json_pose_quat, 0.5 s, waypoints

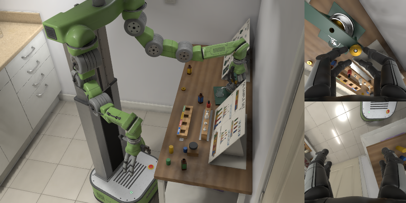R 413 -319 172, 0 0 -100, 0 100 0, 126, tips 18 -74 147, 18 74 147, -18 74 147, -18 -74 147. L 588 454 176, 0 0 -100, 91 -41 0, 35, tips 19 26 146, 18 -26 146, -18 -16 144, -18 17 144. Base. Camera 1034 -1022 1350, -44 61 -66, 84 54 -6
{"right": {"position": [0.413, -0.319, 0.172], "rotation": [0.001, 0.000, -1.000, 0.000], "gripper": 0.126, "thumb": [0.018, -0.074, 0.147], "index": [0.018, 0.074, 0.147], "middle": [-0.018, 0.074, 0.147], "ring": [-0.018, -0.074, 0.147]}, "left": {"position": [0.588, 0.454, 0.176], "rotation": [0.001, -0.839, -0.545, 0.001], "gripper": 0.035, "thumb": [0.019, 0.026, 0.146], "index": [0.018, -0.026, 0.146], "middle": [-0.018, -0.016, 0.144], "ring": [-0.018, 0.017, 0.144]}, "base": [0.000, 0.000, 0.000]}

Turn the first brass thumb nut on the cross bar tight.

{"right": {"position": [0.413, -0.320, 0.172], "rotation": [0.001, 0.000, -1.000, -0.001]}, "left": {"position": [0.607, 0.457, 0.176], "rotation": [0.001, -0.438, -0.899, 0.001], "gripper": 0.034, "thumb": [0.019, 0.025, 0.147], "index": [0.018, -0.025, 0.146], "middle": [-0.018, -0.024, 0.147], "ring": [-0.018, 0.024, 0.146]}}
